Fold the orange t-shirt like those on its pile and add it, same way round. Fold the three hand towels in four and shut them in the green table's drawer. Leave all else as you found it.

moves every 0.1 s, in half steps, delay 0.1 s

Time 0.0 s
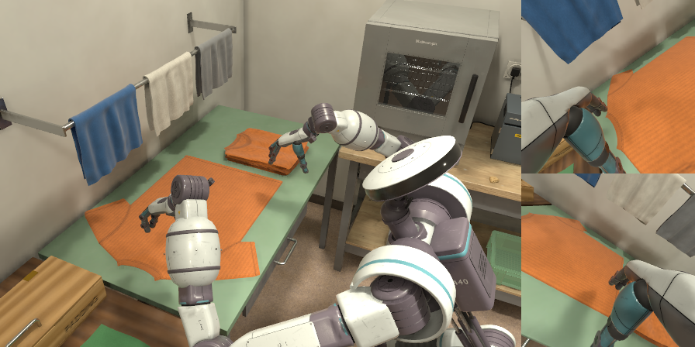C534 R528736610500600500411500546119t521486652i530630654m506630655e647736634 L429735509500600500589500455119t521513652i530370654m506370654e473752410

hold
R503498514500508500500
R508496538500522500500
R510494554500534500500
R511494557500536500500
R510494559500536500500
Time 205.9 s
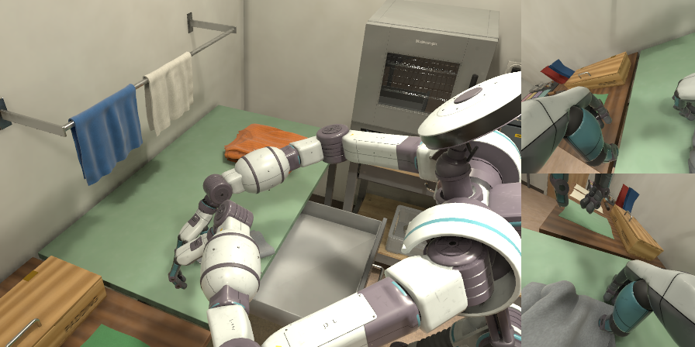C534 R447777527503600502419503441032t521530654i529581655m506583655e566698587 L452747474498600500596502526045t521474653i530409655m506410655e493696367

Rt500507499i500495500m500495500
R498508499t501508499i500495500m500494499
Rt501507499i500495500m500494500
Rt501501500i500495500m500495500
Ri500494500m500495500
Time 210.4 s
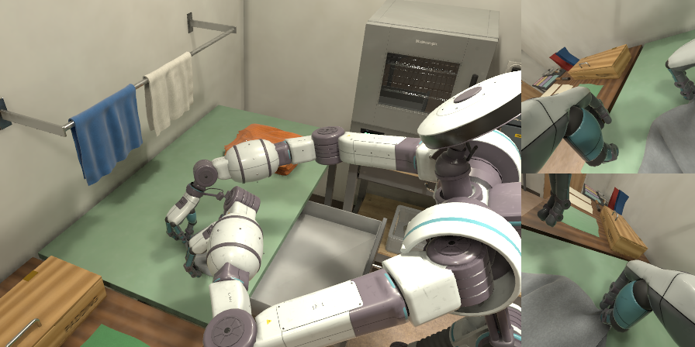C534 R432771543499600499419499441000t520540653i531559654m507560654e561697582 L460753493501600501590499545045t521474653i530409655m506410655e489703389

R468506539 L516514539501488498500e486476548
R471502533 L514510534501490498500e488474543
R478504527 L511508526500492500500e491478535
R481502520 L509506519500494500500e495484528
R487502516 L505504513e494484519
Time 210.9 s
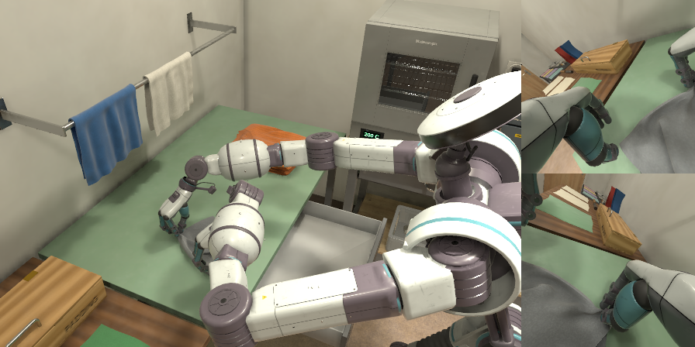C534 R425772552499600498420498440000t520540653i531559654m507560654e555698574 L464757502502600501585498553045t521474653i530409655m506410655e486697401

R492502508 L504504510501496498500e496488516
R498500506502500501500 L502502505e497490507
hold
hold
hold
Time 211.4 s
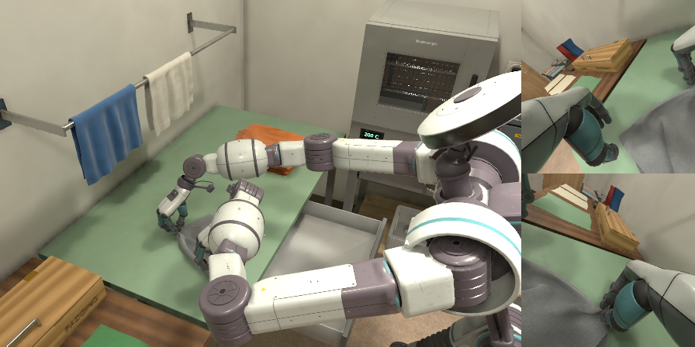C534 R423772554499600499420498440000t520540653i531559654m507560654e553698572 L464757504502600502584497555045t521474653i530409655m506410655e485694404

L500500500
L499502502
L495516502e498490506
L490530502500498500500e496482509
L486538503e497492512
R498502499 L482542506500496500500e502508512
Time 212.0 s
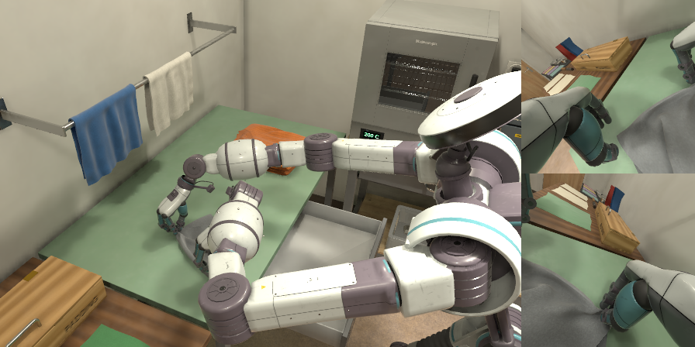C534 R424772554499600499420498440000t520540653i531559654m507560654e553698572 L464761504502600502583497555045t521474653i530409655m506410655e485693405

L483544504
L485540505500498500500
L488538503500498500500
L490534504502496501500
L490526502
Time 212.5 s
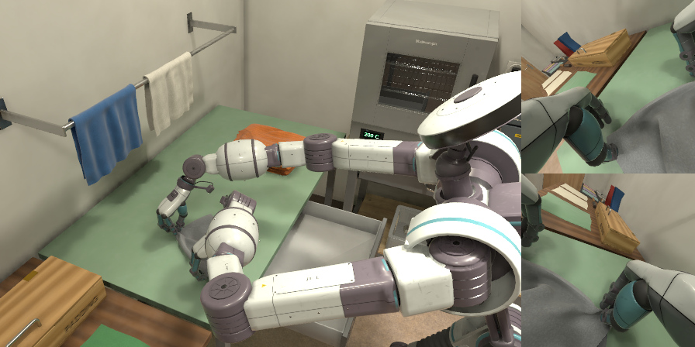C534 R423772553499600499420498440000t520540653i531559654m507560654e553698572 L459771505503600501582497557045t521474653i530409655m506410655e486696408

L491518501
L496512500499500502500
L497510501
hold
L500506500t501500500
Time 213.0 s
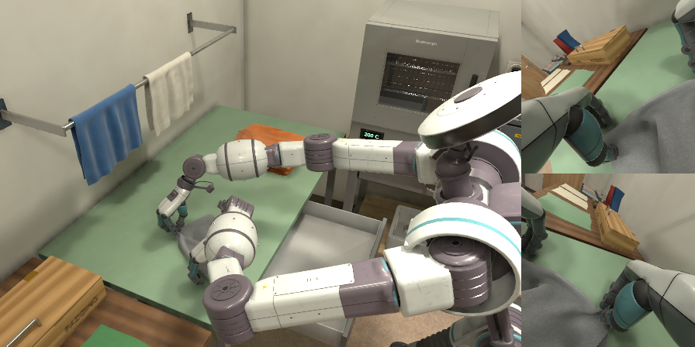C534 R423772553499600499420498440000t520540653i531559654m507560654e553698572 L458776506502600501581497558045t521475653i530409655m506410655e487699409

L500506500
hold
Lt502500500
hold
Lt502498500i500502500m500503499
L500506500t501496500i500505500m500506499
hold
Lt501496500i500505500m500505500
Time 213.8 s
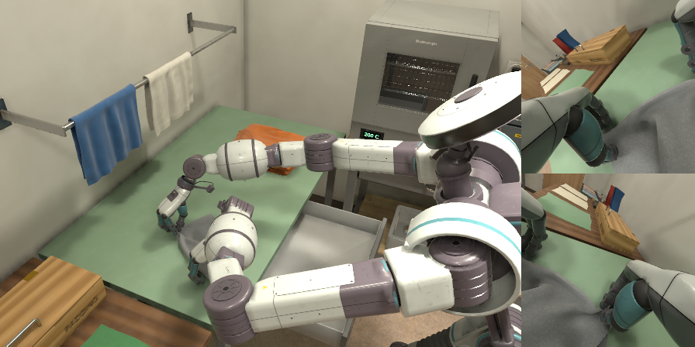C534 R423772553499600499420498440000t520540653i531559654m507560654e553698572 L458776506502600502581497558042t521474653i530411655m506412654e487699409

Lt501496500i500505500m500504500
Lt501496500i500505500m500504500
Lt501495500i500505500m500504500
Li500505500m500504500
Lt501495500i500505500m500504500
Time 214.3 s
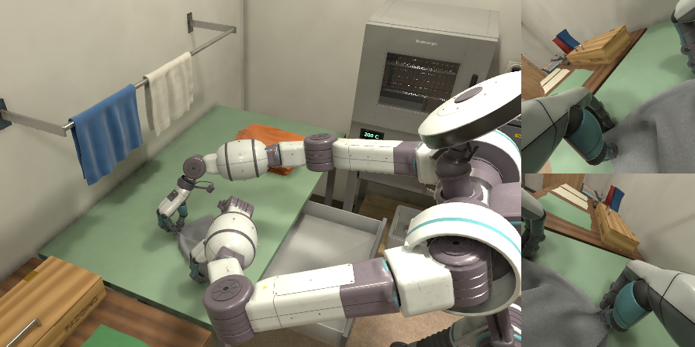C534 R423772553499600499420498440000t520540653i531559654m507560654e553698572 L458776506502600502581497558031t521471653i529420655m506420654e487699409

Lt501494500i500505500m500504500
L498508499i500505500m500504500
Lt500494500i500506500m500504500
Lt500493500i500506500m500504500
Lt501499500i500506500m500504501
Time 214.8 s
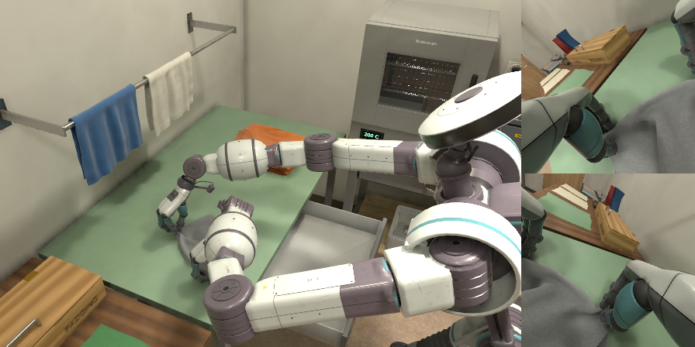C534 R423772553499600499420498440000t520540653i531559654m507560654e553698572 L458776506502600502581497558020t521468654i529428655m506426654e487699409

Li500506499m500505500
Li500507499m500505500
Li500506500m500506500
Li500505500m500505500
Li500504499m500506500
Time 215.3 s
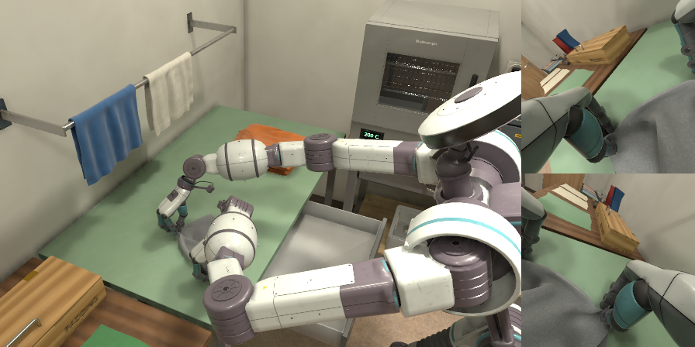C534 R423772553499600499420498440000t520540653i531559654m507560654e553698572 L457776506502600502581497558013t521468653i530435655m506433655e487699409

Lt501491499i500505498m500502499
Lt502479495i500511495m501505497
Lt503468490i499515493m501508495
Lt504466489i499516492m501509496
Lt504467489
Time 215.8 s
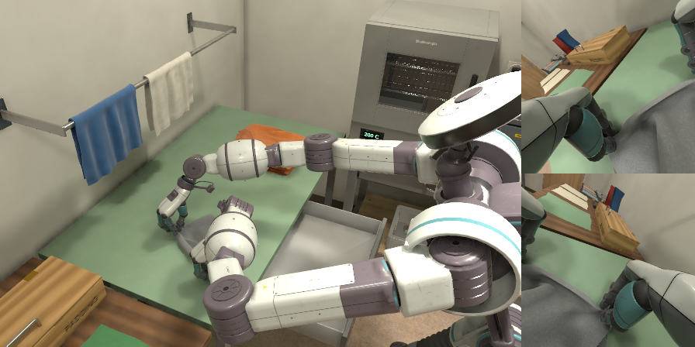C534 R423772554499600499420498440000t520540653i531559654m507560654e553698572 L457776506502600502581497558001t521464653i530444653m506441652e487699409

Lt504467489
Lt504468489m500507497
hold
hold
Lt504468488
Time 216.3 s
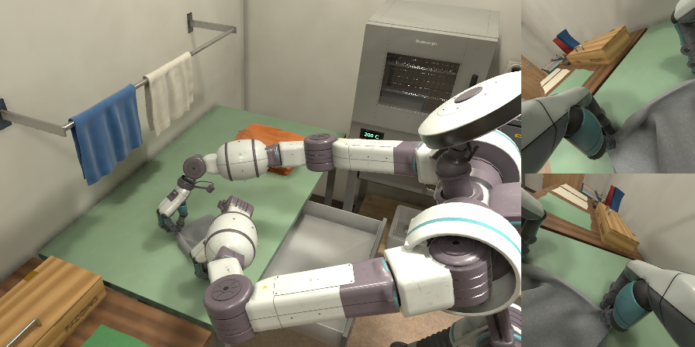C534 R423772554499600499420498440000t520540653i531559654m507560654e553698572 L457776506502600502581497558000t520461653i529440654m506442653e487699409

Lm501507496
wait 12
R499492502 L500498500e497492503
R501482503 L502488501e495488502
R502472505 L501472503e495484502
R504464506 L502458505e495480502
R502450505 L502444505e495474502
R498442504 L503438503e493472501
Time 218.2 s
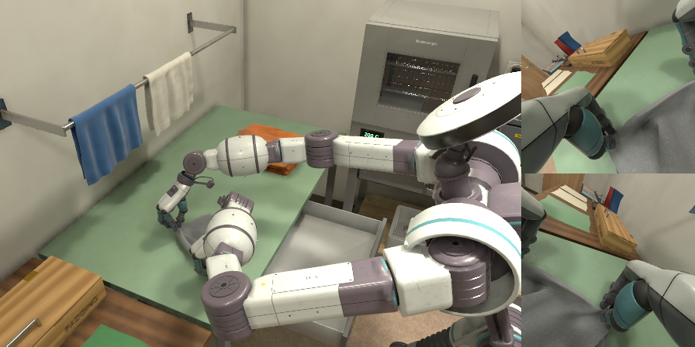C534 R424767554499600499420498440000t520540653i531559654m507560654e554695575 L457770507502600502581497558000t520460653i529440654m506442653e485696409

R491430501 L496424500e487446501
R489426495497500501500 L488418497e482406501
R485418494 L482412492497500501500e484396502
R486420492499502502500 L481410490e489400495
R485422489 L483416488497500501500e493406495
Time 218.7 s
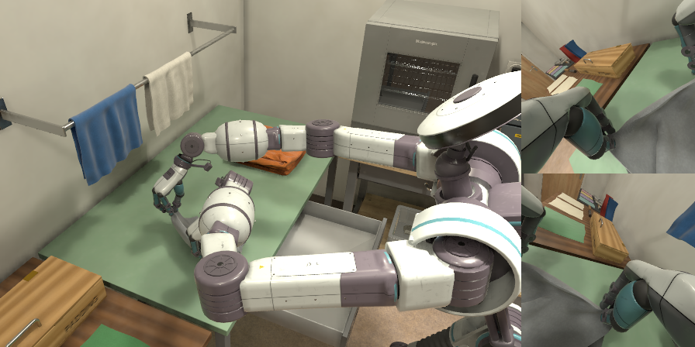C534 R421748554497600498420497440000t520540653i531559654m507560654e553686577 L456750507501600501581499558000t520460653i529440654m506442653e482678409

R482418492 L480410491499502502500e498396495
R480418491497502501500 L478412491499502502500e501414494
R477426492 L474416489497500501500e502440490
R466432488498502504500 L463428484496502505500e503458488
R450436485498504506500 L447434482495504507500e504462486
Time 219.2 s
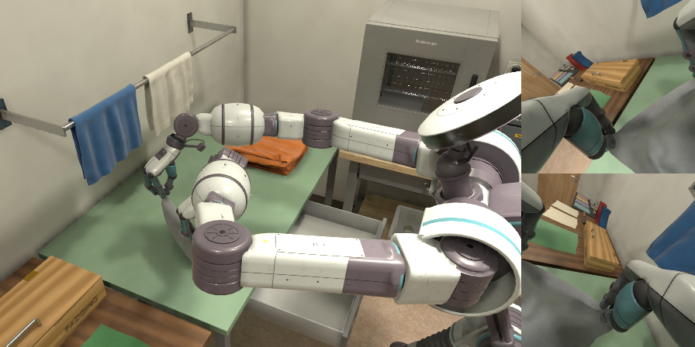C534 R417727552497600497419496441000t520540653i531559654m507560654e549676574 L450728504499600500582501558000t520460653i529440654m506442653e482656407

R448454484498506506500 L443450480495504507500e504470486
R452464486498506504500 L447462482495502507500
R461470490498504504500 L458468486495502507500
R468476493498502504500 L467474490498502506500
R477482497 L478482495498502504500
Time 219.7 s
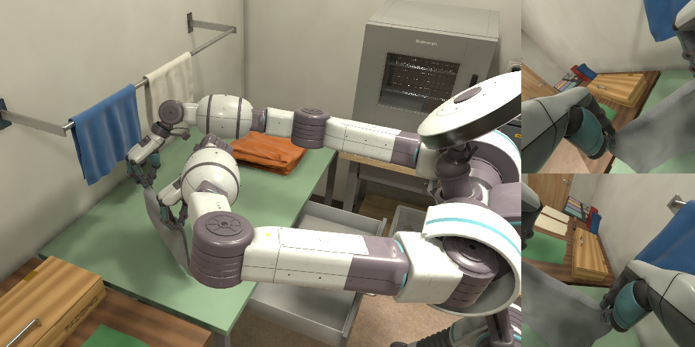C534 R404714548493600495417491445000t520540653i531559654m507560654e539668559 L437715499494600495583508555000t521460653i529440654m506442653e482648404

R486486496501502503500 L484486496498502504500
R493496497
R497500501 L498498499
hold
hold
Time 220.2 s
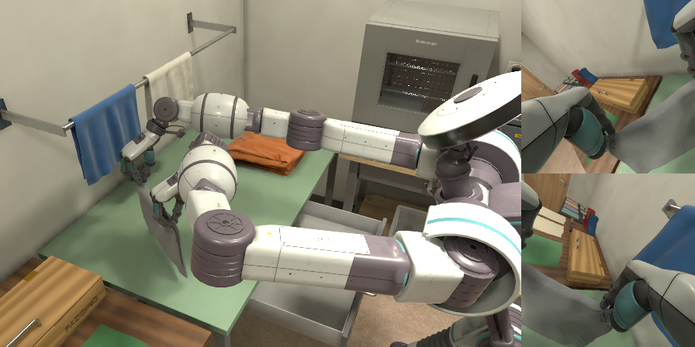C534 R401712547491599494417490446000t520540653i531559654m507560654e536665552 L433712498492599494584510554000t521460653i529440654m506442653e483647403

hold
hold
hold
hold
hold
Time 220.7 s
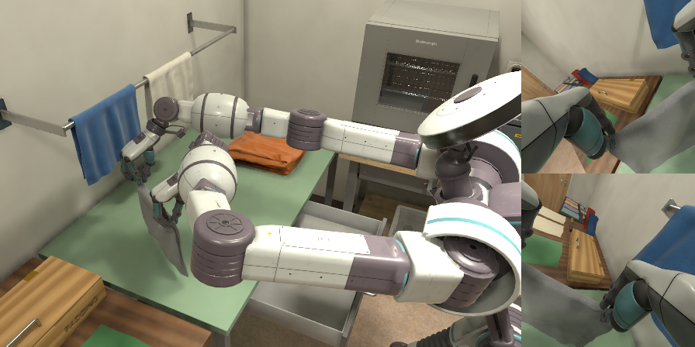C534 R401712547491599495417490446000t520540653i531559654m507560654e536665553 L433712498491599494583510554000t521460653i529440654m506442653e483647403

hold
hold
hold
hold
hold
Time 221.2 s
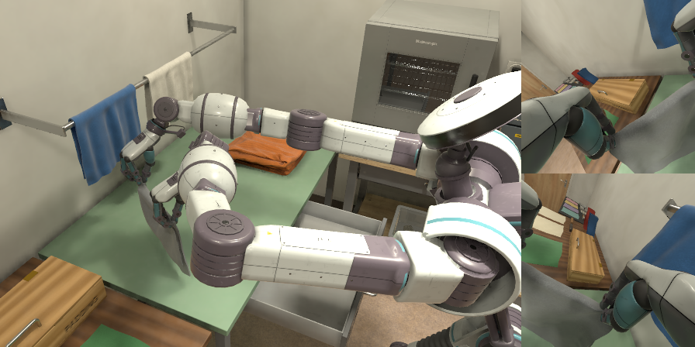C534 R401712548491599495417490446000t520540653i531559654m507560654e536665553 L433712498491599494583510554000t521460653i529440654m506442653e483647403

hold
hold
hold
hold
hold
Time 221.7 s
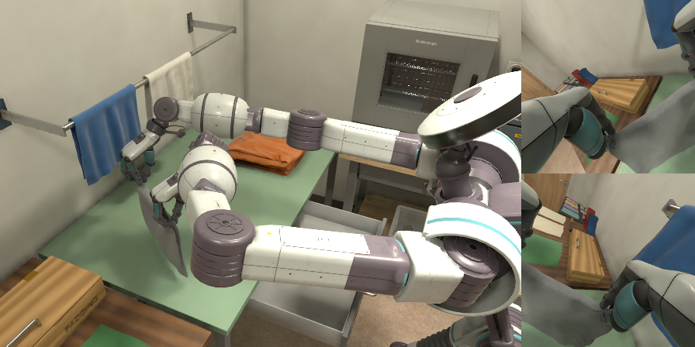C534 R401712548491599495417490446000t520540653i531559654m507560654e536665553 L433712498491599494583510554000t521460653i529440654m506442653e483647403

hold
hold
hold
hold
hold
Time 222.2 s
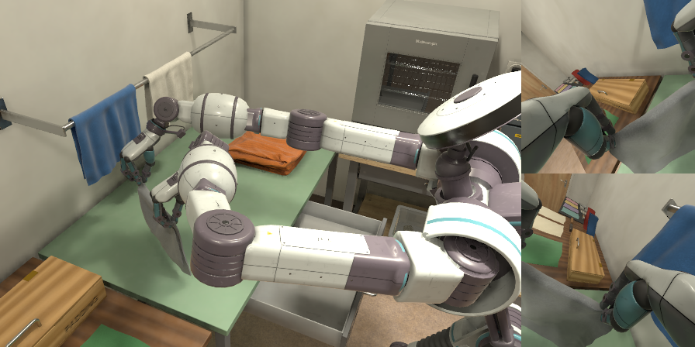C534 R401712548491599495417490446000t520540653i531559654m507560654e536665553 L433712498491599494583510554000t521460653i529440654m506442653e483647403

hold
hold
hold
hold
hold
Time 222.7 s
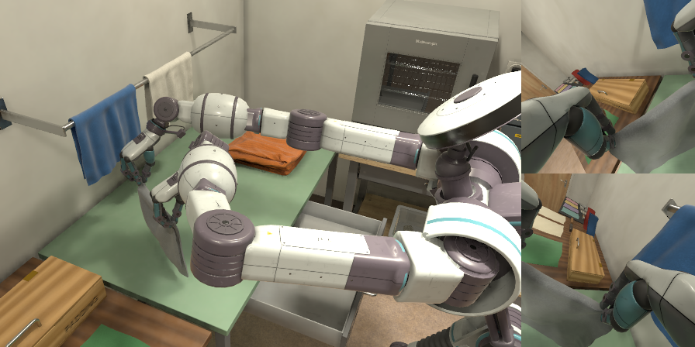C534 R401712548491599495417490446000t520540653i531559654m507560654e536665553 L433712498491599494583510554000t521460653i529440654m506442653e483647403

hold
hold
hold
R507510505 L508510506500502500500
R515522511499502502500 L517522512500504500500
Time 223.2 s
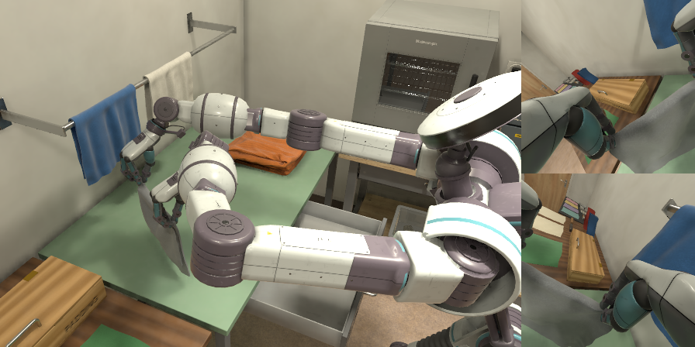C534 R401712548491599495417490446000t520540653i531559654m507560654e536665553 L433712498491599494583510554000t521460653i529440654m506442653e483647403

R521530518 L525530517499506502500
R524530519497502501500 L528530521499506502500e499506513
R529530519 L532532522
R536534522497502501500 L534532521499502502500
R538534527 L541534526
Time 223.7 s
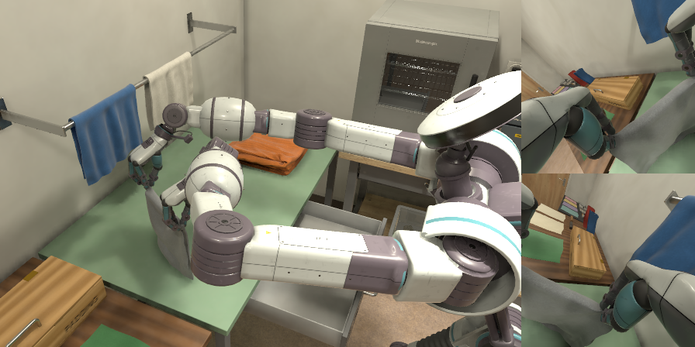C534 R406719551490599495416489447000t520540653i531559654m507560654e543672566 L439719502490599494586511551000t521460653i529439654m506442653e482649406

R543532531497500501500e548526562 L546532530
R551532535e552522566 L551532535497500501500e501502539
R555532539497498503500e559524566 L554532536e505480550
R557532539 L557530539499500502500e507474555
R559534540497500503500 L557532539499500502500e510472563
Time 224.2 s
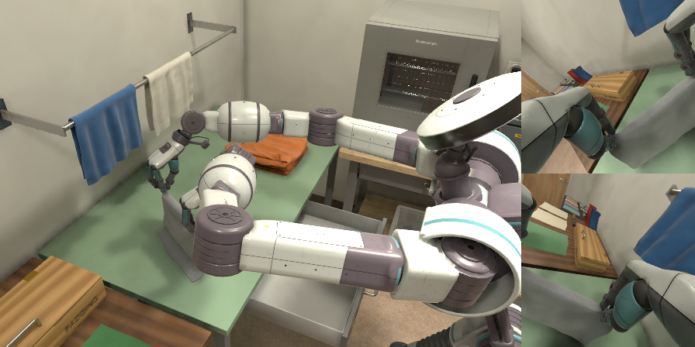C534 R417727558489599494416488448000t520540653i531559654m507560654e557679583 L450727509489599493586513550000t521460653i529439654m506442653e482651416

R558540538 L556540537497500501500e509490560
R556544537497500501500 L554542536497500501500e507512555
R553546538 L554546536499500502500e506528553
R553552538497500501500 L554550536499500502500e508534558
R552550537 L554550536
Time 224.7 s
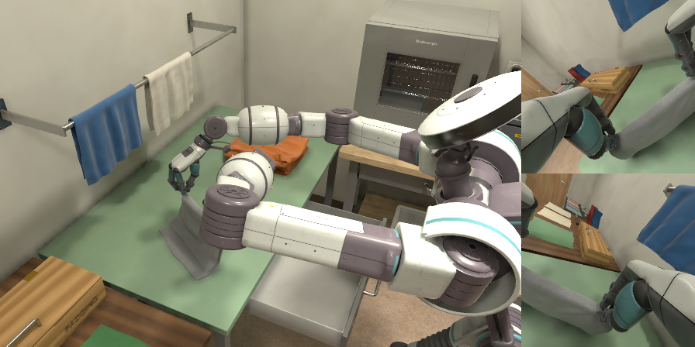C534 R433738570487599492416484448000t520540653i531559654m507560654e573686597 L466738520487599492585515550000t521460653i529439654m506442653e484651431

R552550535499500502500 L554550536497500501500
R551550535499500502500 L551552533
R549550534497500501500 L549550534498500504500
R547550533497498501500 L547548533e517532553
R546550530497500501500 L546548530e518530549
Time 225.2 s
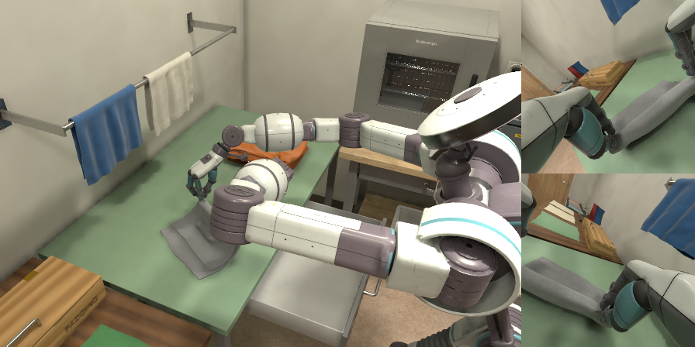C534 R447752579485598491416482448000t520540653i531559654m507560654e587694604 L480752530485598491585518550000t521460653i529439654m506442653e487661445

R542546529499500502500 L542544529499500502500e518532545
R539542525499500502500 L541544526e519534543
R537544525 L538542523
R534538523497500501500 L532538522499500502500
R531536520 L531536520
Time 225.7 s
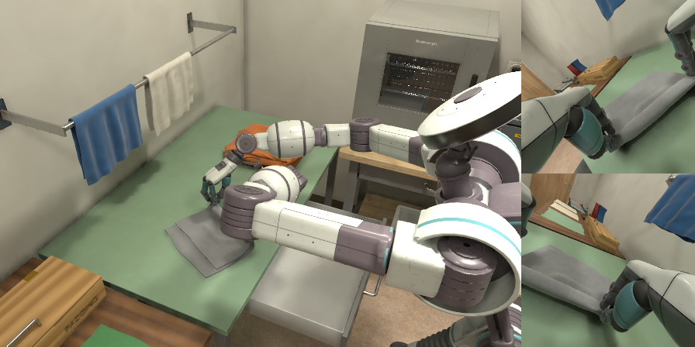C534 R457763586483598490417481448000t520540653i531559654m507560654e598701608 L491763536484598490585519549000t521460653i529439654m506442653e492670457

R527532518 L529532519
R523528516e519508506 L523528516
R518524514499500502500e517506505 L521524513
R511516509 L512514507499502502500
L503504503
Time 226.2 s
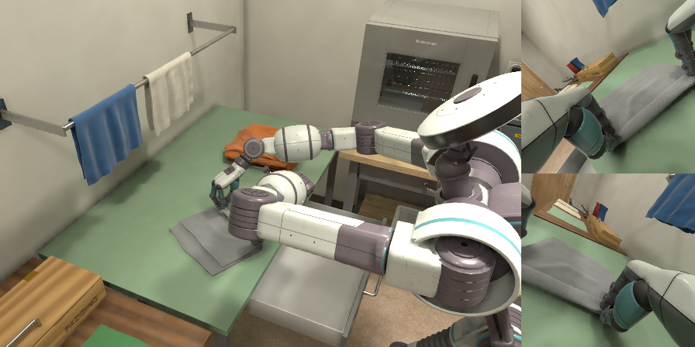C534 R465772591482598489417479448000t520540653i531559654m507560654e604704609 L498772542483598490585520549000t521460653i529439654m506442653e496677464

L500502500500500500500
hold
hold
hold
hold
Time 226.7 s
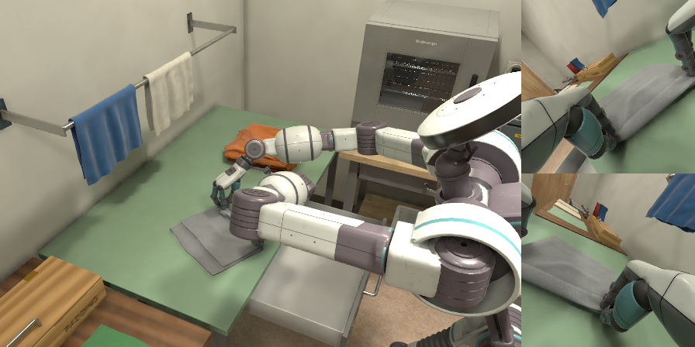C534 R465773591482598489417479448000t520540653i531559654m507560654e605705609 L499773542482598490585521549000t521460653i529439654m506442653e497678465

Rt504530489i497486493m499494496 Lt504472490i500517492m501505497
Rt503515495i499504500m499506499 Lt502487496i501501498m500492500
Rt501497499i499521502m499522502 Lt501504499i502483501m500477502
Rt501489500i499522501m500517500 Lt501511500i502478501m500481501
Rt501484501i498522500m500518500 Lt501514501i501478500m500482501
Rt500490501i499511499m500509500 Lt500509501i500488499
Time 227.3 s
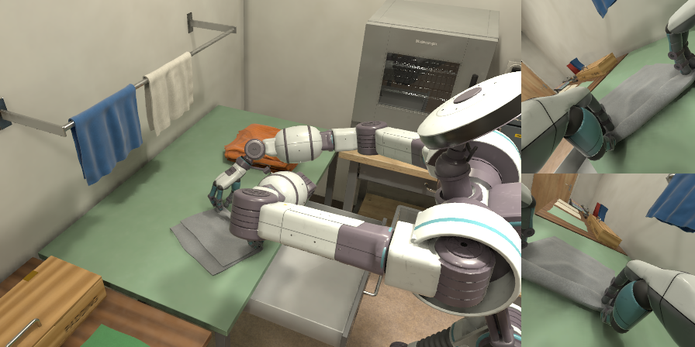C534 R465773591482598489417479448017t521539652i531576656m506577655e605705609 L499773542482598489585521549017t521462652i530425655m506423654e497678465

Rt500497500i499503499 Lt500503500i500496499
hold
Rt500501500 L502498501t500499501i500501501
R502498501
R506494502 L504496502t500499500
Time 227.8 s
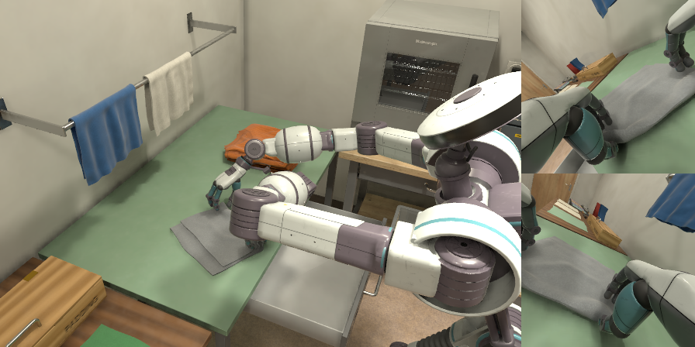C534 R465773591482598489417479448035t522530653i530586654m506585655e605705609 L499772542482598490585521549035t522470653i530414655m506415654e497678465

R507492503 L506492502
R506486502 L505484504e502486505
R503480503 L503478503e499482502
R499472502 L500474500e496480498
R497472497 L497474497
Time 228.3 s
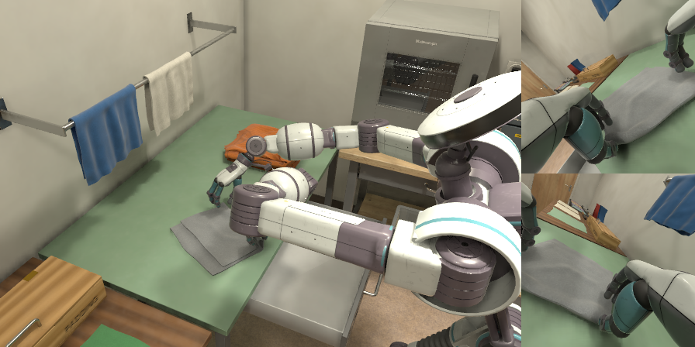C534 R467769592482598489417479448035t522530653i530586654m506585655e606703610 L500769543482598490585521549034t522469653i530415655m506415654e497675466

R488472493 L489472495
R481480488503498497500 L482480492501498498500
R470488479504496495500 L469488485502498494500
R459490469505496493500 L456488481505498493500
R450490464506496492500 L448490478506496492500
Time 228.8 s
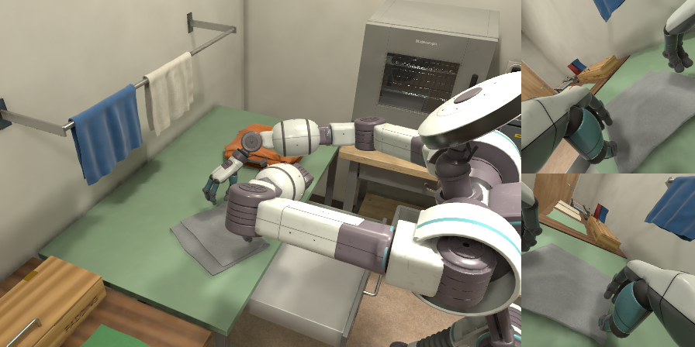C534 R462763589485598490418482446035t522530653i530586654m506585655e602700610 L495763540484598491585518550034t522469653i530415655m506415654e494672462

R447492462506494492500e430482470 L447494477506496492500e480488455
R448500465506494492500e430484466 L447500477506496492500e482490455
R449506465506494492500e431488462 L446504479506496492500e482496455
R449514465508496492500 L448512478506496492500e484504456
R449518465507496494500 L448516478506496492500e487506460
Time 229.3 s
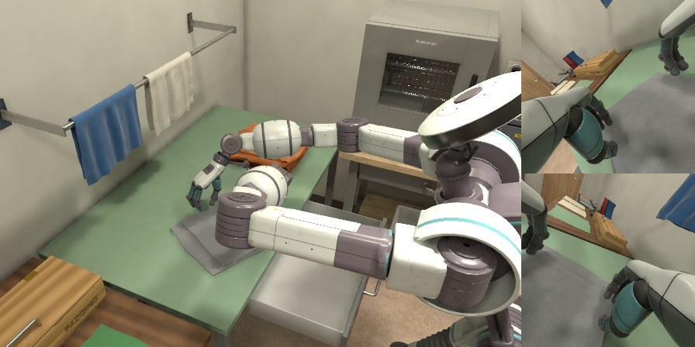C534 R449763579493600494419491441035t522530653i530586654m506585655e584697601 L481763535493600495584509554034t522469653i530415655m506414654e489670450

R455518468505496493500 L454518480505498493500
R463518474505496493500 L463518484504498495500
R474516480 L477516488503498497500
R483510488503498499500 L483510493503498497500
R492508494 L491506496
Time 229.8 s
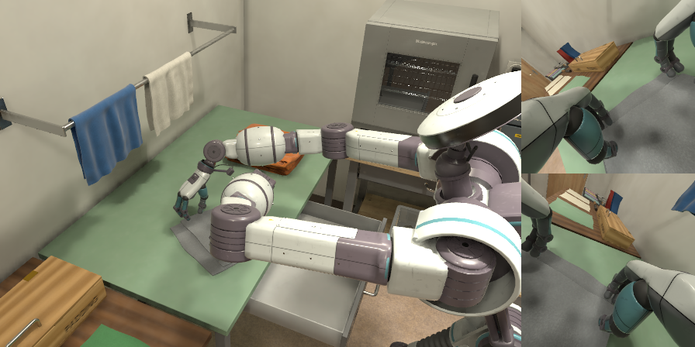C534 R439768573498600498421497439035t522530653i530586654m506585655e569697590 L472767531498600498583503556034t522469653i530415655m506414654e486672442

L496502498
hold
hold
R500500500
R500506500 L499504502
R500514500 L499514502
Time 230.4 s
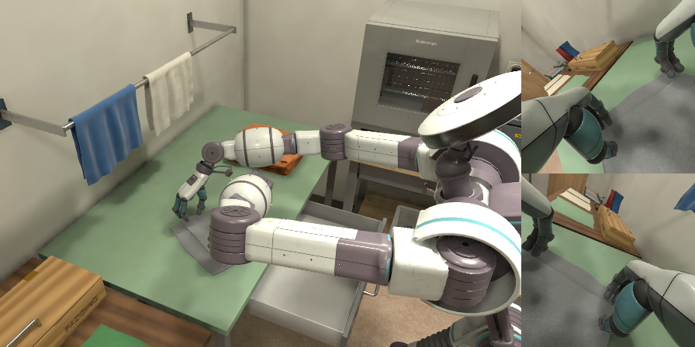C534 R438769572498600498421498438035t522530653i530586654m506585655e568697589 L471768530498600499583502556034t522469653i530415655m506414654e486672440

R500522500 L502522501
R500524500 L502524501
R498522499 L500522500e501508507
R498520499 L500522500
R500516500 L500516500
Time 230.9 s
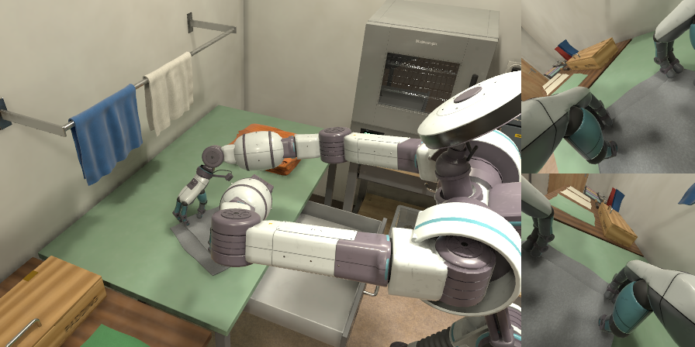C534 R438774572498600498421498438035t522530653i530586654m506585655e567700587 L471773531499600499583502556034t522469653i530415655m506414654e487675441

R500510500 L500512500
R500508500 L501508498
R500508500 L501508498
L500506500i500500499
hold
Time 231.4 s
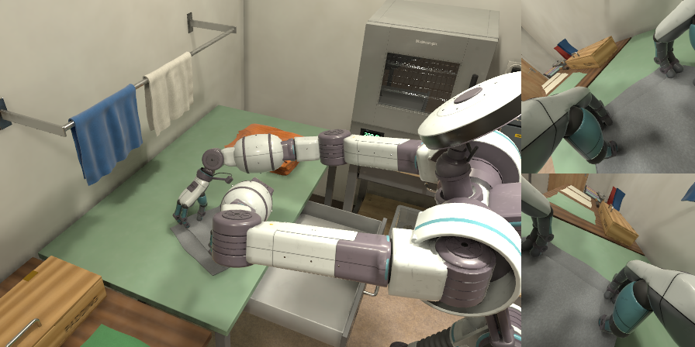C534 R438776572498600498421497438035t521530653i530586654m506585655e567702586 L471775530498600499583502556034t522469653i530415655m506415654e487677442

Rt500500501 Lt499501501
hold
Lt500499500m500501500
Rt500503500i500497500m500496500 L500506500t500490498i500506499m500504499
Rt500506500i500496501m500495500 Lt501480494i499513497m500507498
Rm500495500 Lt503472491i499518495m500510497
R499506502t500506500i500495500m500495500 Lt503477492i499515496m500509498
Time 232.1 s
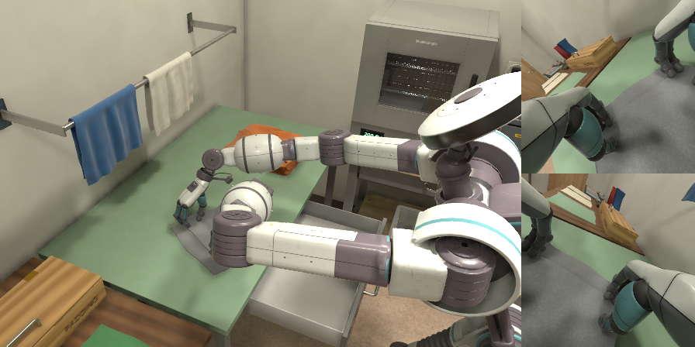C534 R438776572498600499421498438028t521534654i529583655m506582655e567702586 L471776530498600499583502556015t522456650i530423652m506420653e487677442

Rt500506500i500492500m500495500 Li500510497m500507498
Rt500506499i500493499m500494499 Lt501488496i500511497m500505499
Rt500507499i500493499m500494499 Lt501486495i500512497m500505499
Rt500507499i500493499m500495500 Lm500505499
R500506500m500496500 Lt501484494i500514496m500506499
